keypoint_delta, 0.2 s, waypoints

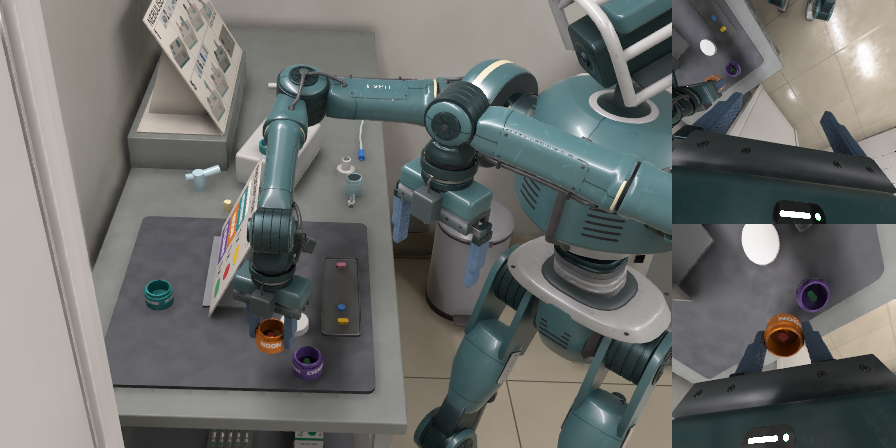R -62 908 893, -1 100 0, 93 1 -37, 49. L 159 654 799, 0 100 0, 70 0 -71, 110. Base. Camera 1880, 3 61 79, 100 -4 0

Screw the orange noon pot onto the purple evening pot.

R541511492506501485498499517 L500500500 B500500500
